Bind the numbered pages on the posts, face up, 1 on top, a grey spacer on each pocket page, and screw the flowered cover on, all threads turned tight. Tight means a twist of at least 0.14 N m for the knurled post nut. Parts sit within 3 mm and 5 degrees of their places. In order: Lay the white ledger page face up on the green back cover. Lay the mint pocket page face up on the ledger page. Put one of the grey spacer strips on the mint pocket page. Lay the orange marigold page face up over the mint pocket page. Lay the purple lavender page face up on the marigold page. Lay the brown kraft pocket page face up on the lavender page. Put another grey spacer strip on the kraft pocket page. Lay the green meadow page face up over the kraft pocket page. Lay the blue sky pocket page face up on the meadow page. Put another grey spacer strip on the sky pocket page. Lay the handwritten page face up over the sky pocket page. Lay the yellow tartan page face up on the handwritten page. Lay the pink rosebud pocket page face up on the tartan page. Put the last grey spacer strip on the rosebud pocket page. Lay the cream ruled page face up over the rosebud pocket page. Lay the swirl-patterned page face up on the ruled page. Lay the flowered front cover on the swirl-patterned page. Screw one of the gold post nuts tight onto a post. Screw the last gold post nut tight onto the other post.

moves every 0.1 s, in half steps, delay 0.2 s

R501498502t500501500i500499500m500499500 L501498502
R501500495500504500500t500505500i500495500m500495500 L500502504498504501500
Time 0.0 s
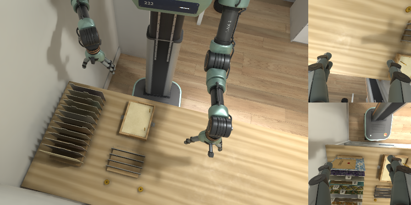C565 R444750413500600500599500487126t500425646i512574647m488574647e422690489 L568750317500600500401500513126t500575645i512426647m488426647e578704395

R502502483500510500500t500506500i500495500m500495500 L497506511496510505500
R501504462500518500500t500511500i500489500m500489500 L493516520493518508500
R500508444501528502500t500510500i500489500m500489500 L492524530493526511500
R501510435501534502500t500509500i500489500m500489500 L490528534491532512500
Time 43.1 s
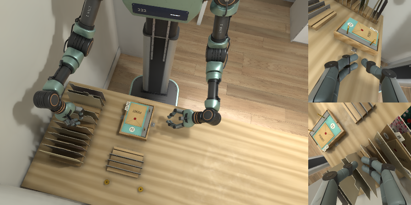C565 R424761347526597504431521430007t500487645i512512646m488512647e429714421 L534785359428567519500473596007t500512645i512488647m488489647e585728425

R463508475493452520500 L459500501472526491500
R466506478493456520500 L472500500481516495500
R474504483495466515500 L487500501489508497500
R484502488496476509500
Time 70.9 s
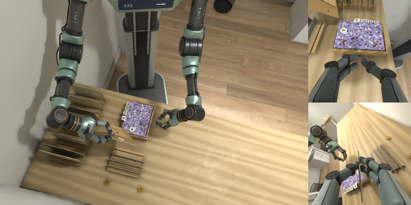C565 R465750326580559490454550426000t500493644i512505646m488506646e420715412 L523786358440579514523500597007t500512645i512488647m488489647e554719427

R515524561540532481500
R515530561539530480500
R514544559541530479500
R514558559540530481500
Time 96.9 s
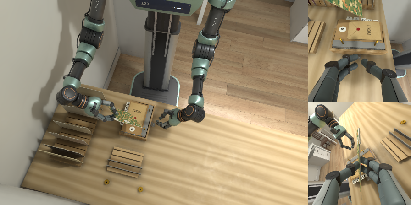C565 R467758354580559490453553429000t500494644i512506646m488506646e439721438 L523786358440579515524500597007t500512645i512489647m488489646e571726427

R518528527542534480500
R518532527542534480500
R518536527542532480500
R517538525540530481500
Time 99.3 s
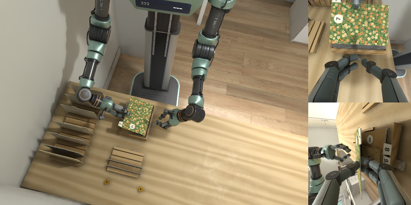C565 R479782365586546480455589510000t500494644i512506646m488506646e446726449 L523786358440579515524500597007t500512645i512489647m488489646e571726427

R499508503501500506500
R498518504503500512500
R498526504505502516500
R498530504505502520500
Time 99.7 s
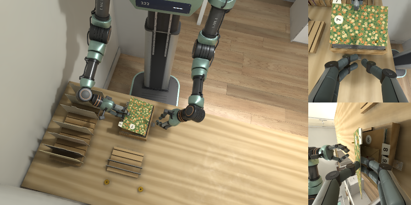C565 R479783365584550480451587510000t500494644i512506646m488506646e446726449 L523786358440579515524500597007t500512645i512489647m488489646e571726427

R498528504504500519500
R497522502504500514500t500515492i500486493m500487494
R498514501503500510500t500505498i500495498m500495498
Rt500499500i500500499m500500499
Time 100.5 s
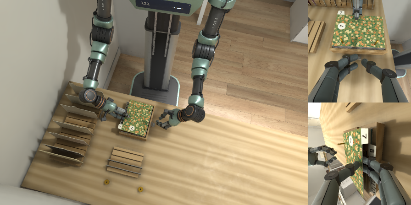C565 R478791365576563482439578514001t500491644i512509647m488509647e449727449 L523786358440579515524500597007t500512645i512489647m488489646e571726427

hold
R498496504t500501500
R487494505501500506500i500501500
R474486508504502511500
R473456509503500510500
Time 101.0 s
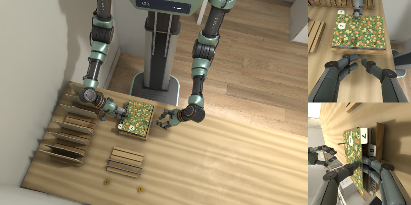C565 R478791365575563482438578514004t500490644i512510646m488510646e449727449 L523786358440579515524500597007t500512645i512489647m488489646e571726427

R475426512500496507500
R469410518491488512500t500498500m500501500
R461410525484480516500t500498501i500501500
R454414532479472519500t500498501
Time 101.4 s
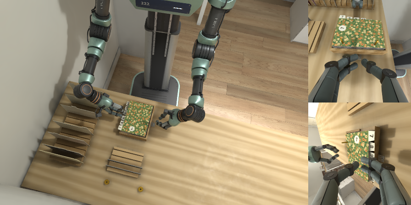C565 R472780367571569483433573514003t500490644i512511646m488510646e446727453 L523786358440579515524500597007t500512645i512489647m488489646e571726427

R448426535478464522500t500498501m500501500
R450446534482460524500i500501501
R451466531486456524500
R454486529488456523500
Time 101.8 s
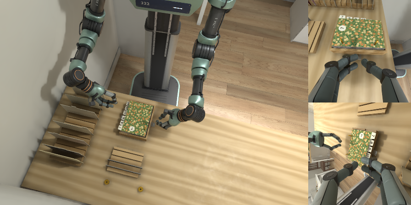C565 R461764373562577487422561487007t500488645i512512646m488511646e436725460 L523786358440579515524500597007t500512645i512489647m488489646e571726427

R456496528491454524500
R459500529491454524500
R459500529491454524500
R457502530492454526500
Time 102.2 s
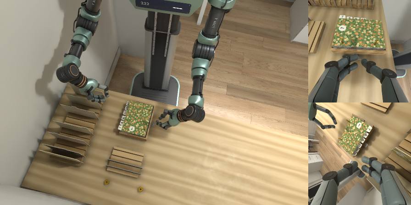C565 R451762379551586498422545457008t500487645i512512647m488512646e430723459 L523786358440579515524500597007t500512645i512489647m488489646e571726427

R457502530492456526500
R458502531490454527500
R460500530489454525500
R460500530491454524500
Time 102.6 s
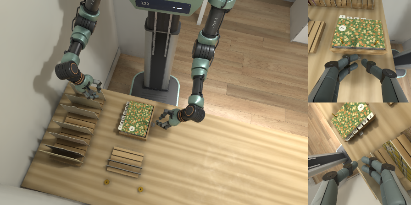C565 R441763385533594506434528430008t500487645i512512647m488512646e428722460 L523786358440579515524500597007t500512645i512489647m488489646e571726427

R458502531492456526500
R460502528491456524500
R464502526491460521500
R473500521494470517500
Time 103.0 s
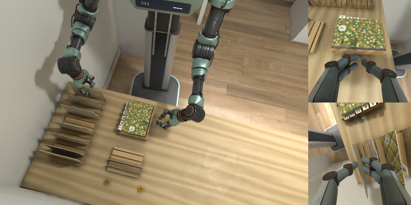C565 R432763392513599507458512410008t500487645i512512647m488512646e427721465 L523786358440579515524500597007t500512645i512489647m488489646e571726427

R481500515495480512500
R492498509499488505500
hold
R501498502
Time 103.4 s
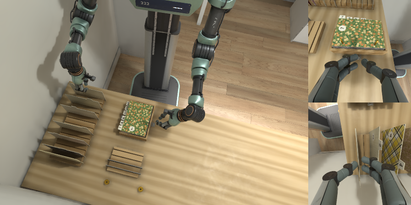C565 R426764395502600504476504403008t500487645i512512647m488512646e424720470 L523786358440579515524500597007t500512645i512489647m488489646e571726427

hold
hold
hold
R502510503
R501524506
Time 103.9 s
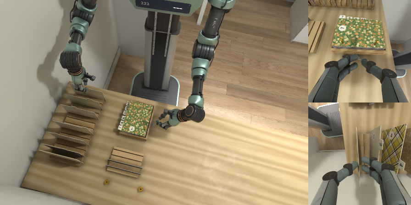C565 R426764395502600504477505403008t500487645i512512647m488512646e424720471 L523786358440579515524500597007t500512645i512489647m488489646e571726427

R501536509499500503500
R499540510i500499499m500501500
R501536509t500503499i500496499m500498500
R502526508t500503500i500496500
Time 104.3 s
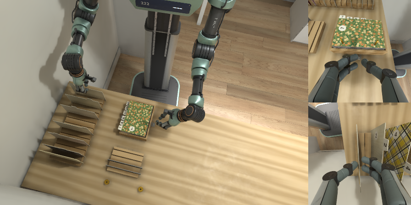C565 R425770396501600504477504403008t500487645i512512647m488512646e426721472 L523786358440579515524500597007t500512645i512489647m488489646e571726427

R502512503t500504500i500496500m500496500
Rt500499500i500496500m500496500
Rt500498500i500501500m500496500
Rt500505498i500497499m500498499
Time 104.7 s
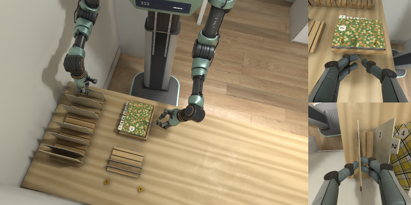C565 R425775397501600504477504403003t500490645i512509647m488510646e428722474 L523786358440579515524500597007t500512645i512489647m488489646e571726427

Rt500516493i500490495m500493496
Rt500523488i500483492m500486493
Rt500522488i500482491m500484492
R502494503
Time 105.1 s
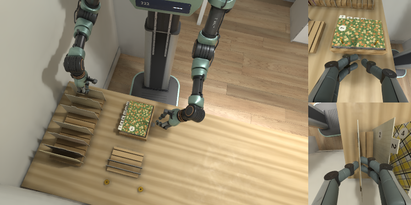C565 R425775397501600504477504403000t500492644i512508646m488508646e429722474 L523786358440579515524500597007t500512645i512489647m488489646e571726427

R501480502m500484492
R507462500499502498500
R527446494496502486500
R550440487494502473500
R573446478491502461500
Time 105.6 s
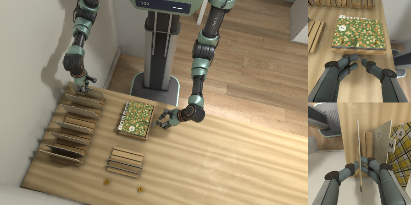C565 R426771397501600504476504403000t500492644i512508646m488508646e427721474 L523786358440579515524500597007t500512645i512489647m488489646e571726427

R591456473490502450500
R597462472489502446500
R600464470489504446500
R600468470491508445500
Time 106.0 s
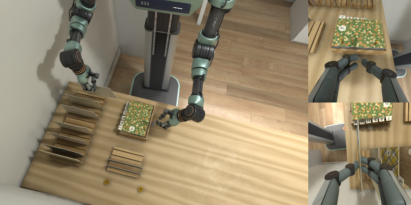C565 R440760393527596498476505403000t500492644i512508646m488508646e423719472 L523786358440579515524500597007t500512645i512489647m488489646e571726427

R594474471497512446500
R580484470509520451500
R559498470520528458500
R538512473531532466500
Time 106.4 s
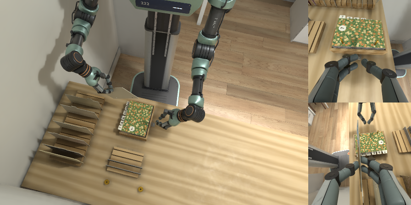C565 R462753386561579491473510404000t500492644i512508646m488508646e427722469 L523786358440579515524500597007t500512645i512489647m488489646e571726427

R518520480536532474500
R511524482539534480500
R509526483542534480500
R509524483542532480500
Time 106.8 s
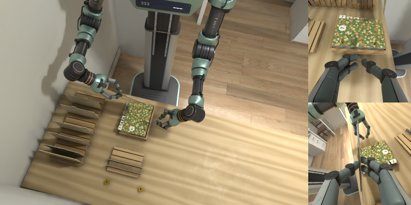C565 R471755380577563490459537417000t500492644i512508646m488508646e434724465 L523786358440579515524500597007t500512645i512489647m488489646e571726427

R508524482543534482500
R508526482543534482500
R508528482540534481500
R509532483540532481500
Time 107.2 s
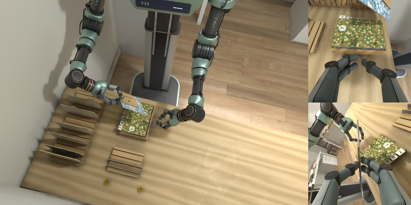C565 R473760376583555489449566444000t500492644i512508646m488508646e437725461 L523786358440579515524500597007t500512645i512489647m488489646e571726427

R511536482542532480500
R509536483538532482500
R508536486537530483500
R508530491530524487500
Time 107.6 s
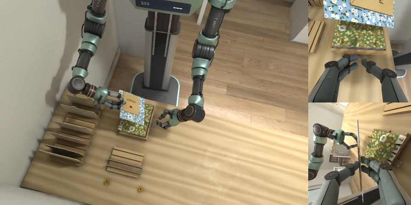C565 R474767372587547485451585480000t500492644i512508646m488508646e440726457 L523786358440579515524500597007t500512645i512489647m488489646e571726427

R505520493521516492500
R501508497510508497500
hold
R501498502
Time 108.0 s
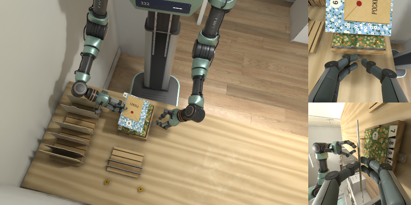C565 R476774369588543479458590508000t500492644i512508646m488508646e442726455 L523786358440579515524500597007t500512645i512489647m488489646e571726427

hold
R503498501
R510502501500500500500
R519504501502500499500
R522508499
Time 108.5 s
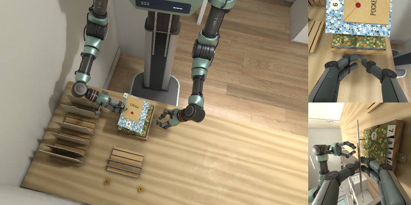C565 R476774368588542479459591510000t500492644i512508646m488508646e442726455 L523786358440579515524500597007t500512645i512489647m488489646e571726427

R521510497
R513512499t500520489i500481490m500483491
R505514501501500502500
R501514502502500503500
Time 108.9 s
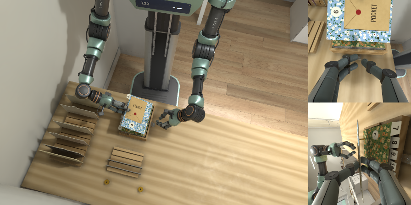C565 R480777368588542479459591511000t500492644i512508646m488508646e445727454 L523786358440579515524500597007t500512645i512489647m488489646e571726427

R498514501501500506500
R499514503501500509500
R499512503502500511500
R499506503
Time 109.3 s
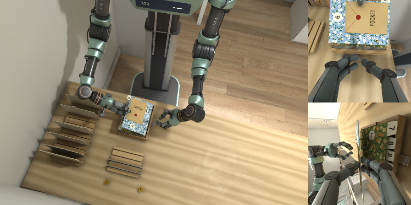C565 R480780368587545479456589511000t500492644i512508646m488508646e446727453 L523786358440579515524500597007t500512645i512489647m488489646e571726427

hold
hold
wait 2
R499506503501500506500 L517500497499496498500
R497516502504500511500 L536500491499490494500
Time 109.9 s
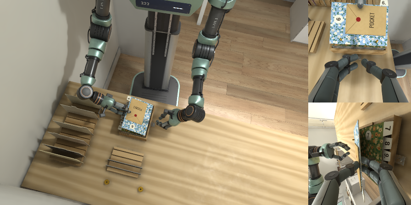C565 R480782368585548480453588512000t500492644i512508646m488508646e447727453 L523786358440579515524500597007t500512645i512489647m488489646e571726427

R497524502506500518500 L562502483500484488500
R499528503507498519500 L580502474498480485500
R498526504506498518500 L593502469497476483500
R497522502504500514500t500514493i500485492m500486493 L599502468498474480500
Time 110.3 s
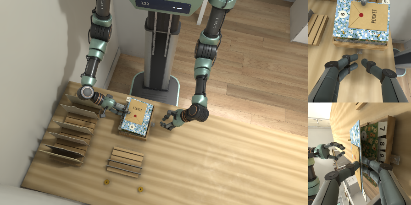C565 R479785368582555481447584514000t500492644i512508646m488508646e448727453 L530787356443581511517499598007t500512645i512489647m488489646e575726428

R497512502501500509500t500505498i500494498m500495498 L599502471498474480500
R499504503500500504500t500499501i500500499m500500499 L600504470498474480500t500501500i500499499m500499500
R499498503t500497500i500501499m500501499 L599504471498474480500
R497496502i500500499 L601504467498474480500i500499500
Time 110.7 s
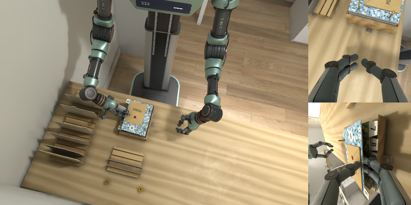C565 R479790368576563483439578516000t500493643i512510647m488510647e449727452 L551788349454589500499499600007t500512645i512489647m488489646e587726428

R487494505500500507500 L598502469498474480500
R476484510501500513500 L596502470498474480500
R475456512500500512500t500501500 L598502469498474480500
R483432519500498507500m500499500 L599502468498476480500
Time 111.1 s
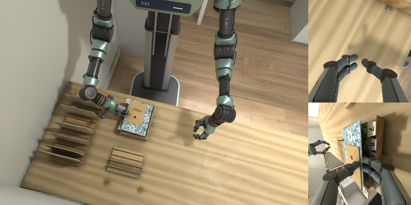C565 R478790368575564483437576516005t500489644i512511647m488512646e449727452 L572789342467594492480502598009t500513645i512488646m488488646e597724426

R496432544497490506500t500499501i500501500m500500501 L599502468498474480500
R506446575496482509500t500498501 L599504468498474480500
R513460594495476512500t500498501m500501500 L595504468498476480500
R517468597494476513500t500498501 L584502474499478482500t500501500m500499500
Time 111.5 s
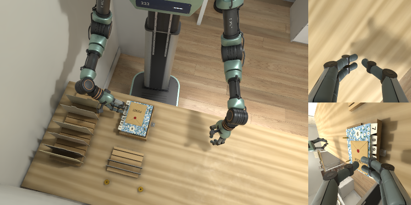C565 R474779373570570484431572513004t500490644i512511647m488511646e446728460 L594790335482597486463506593009t500513645i512487647m488488646e604720422

R516470599494474513500 L567500480498482485500
R516470599494474513500 L545500486498488489500
R515472598493474511500 L522500494499494494500
R515472598493476511500
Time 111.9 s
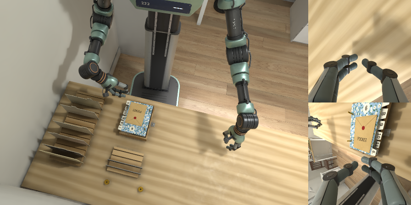C565 R476772390565575491425566500007t500488645i512512647m488512646e447727477 L611791330495599484450512586009t500514645i512487647m488487646e608717416

R514472596495476512500
R513474587497478511500
R510482566498484508500
R508488542499490505500 L500498500
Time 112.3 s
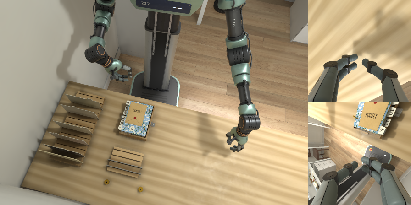C565 R480766414558582499420557481007t500488645i512512647m488512646e449724493 L615792328500599484448514584010t500514645i512487647m488487647e608716415

R503494521499494503500
hold
hold
R499498503
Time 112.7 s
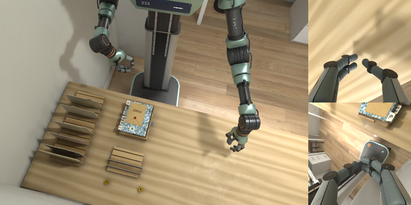C565 R481763424554584503419552473007t500488645i512512647m488512646e453721501 L615792328500599483448514584010t500514645i512487647m488487647e608716415

hold
hold
R499500503
L499496503
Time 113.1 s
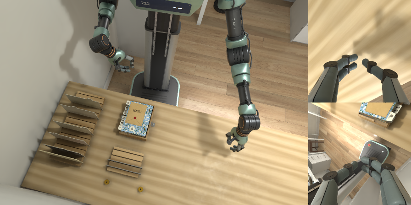C565 R481763424554584503419552473007t500488645i512512647m488512646e453721501 L615792328500599484448514584010t500514645i512487647m488487647e608716415

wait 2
L498498501
hold
B500500497
L499498503 B500500490
B501499478
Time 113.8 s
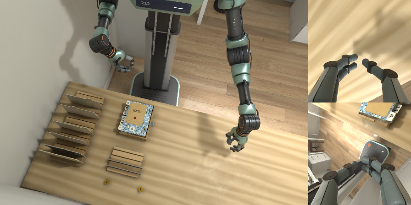C565 R481763424554584503419552473007t500488645i512512647m488512646e453721501 L615791328500599484448514584010t500514645i512487647m488487647e608716415

B501498467
B501498456
B501498445
B501497438
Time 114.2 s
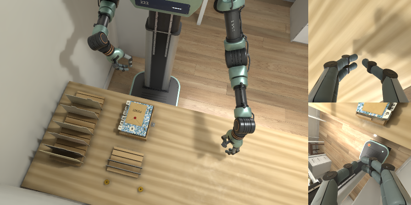C565 R478763426554584500418552477007t500488645i512512647m488512646e454721505 L607792323499599484452514587010t500514645i512487647m488487647e604716410

B501496431
B502496425
B502497420
B502497419
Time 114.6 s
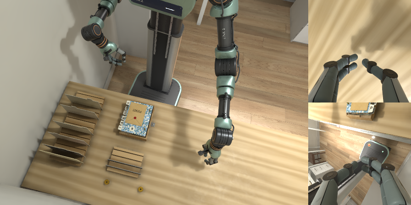C565 R469763434553584491415552492007t500488645i512512647m488512646e459721516 L577792310496599484469514594010t500514645i512487647m488487647e590716397

B501496420
B502496420
B501497425
B501497430
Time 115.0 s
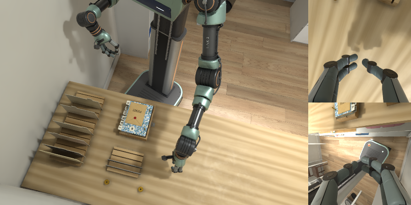C565 R459763448549584478416552513007t500488645i512512647m488512646e469721530 L535792302492599486492514599010t500514645i512487647m488487647e568716383

B501497437
B502497444
B501498455
B501499465
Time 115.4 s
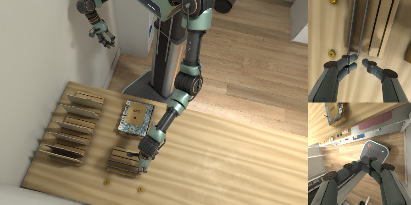C565 R453763462544584468420552530007t500488645i512512647m488512646e480721540 L497791303490599487512514598010t500514645i512487647m488487647e546716375

B500499477
B500500489
hold
hold
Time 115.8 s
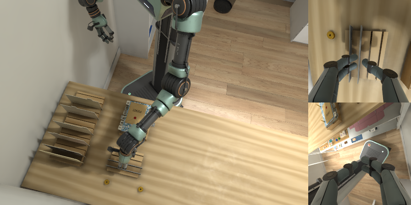C565 R451763469540584464424553538007t500488645i512512647m488512646e487721544 L479791306488599488522514596010t500514645i512487647m488487647e535716373

hold
hold
hold
hold
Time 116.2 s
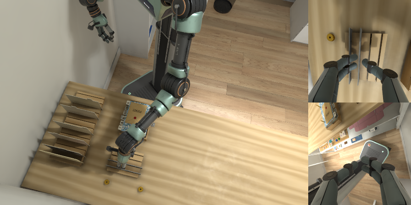C565 R452763469540584464424552539007t500488645i512512647m488512646e487721544 L477792307488599489523514596010t500514645i512487647m488487647e534716373

hold
L502514499
L501532495
L499536494
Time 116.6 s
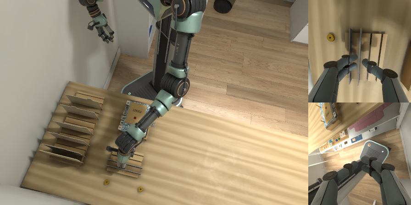C565 R452763469540584464424552539007t500488645i512512647m488512646e487721544 L477791307488599489523514596010t500514645i512487647m488487647e534716373

L498530497t500497500i500504500m500504500
L500518500t500496500i500505500m500505500
Lt500496500i500505500m500505500
Lt500496501i500505500m500505500
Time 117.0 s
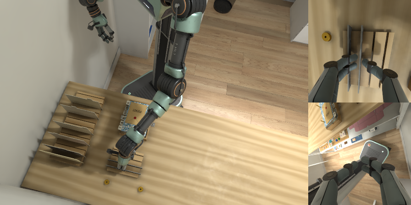C565 R452763469540584464424552539007t500488645i512512647m488512646e487721544 L477799305488599489523514596009t500514645i512488647m488488647e530715372

Lt500496501i500505500m500505500
Lt500496498i500504498m500503498
Lt500488493i500510495m500509495
Lt500480487i500516490m500516491
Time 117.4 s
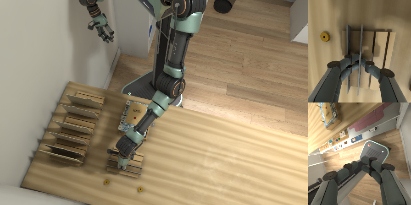C565 R452763469540584464424552539007t500488645i512512647m488512646e487721544 L477799305488599489523514596001t500510646i512492647m488492647e529715372

L500496500t500478487i500517490m500517491
L501480502i500518491
L504460502
L509442508505494504500
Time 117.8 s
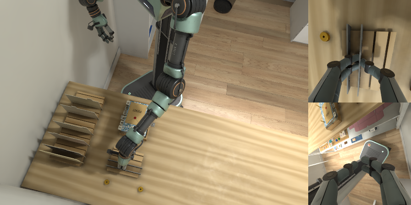C565 R451763469540584464424552539007t500488645i512512647m488512646e487721544 L477800305488599489523514596000t500508644i512494646m488494646e529715372

L517430518514486508500
L531438530524476514500
L542454540533470520500
L548462546536466523500
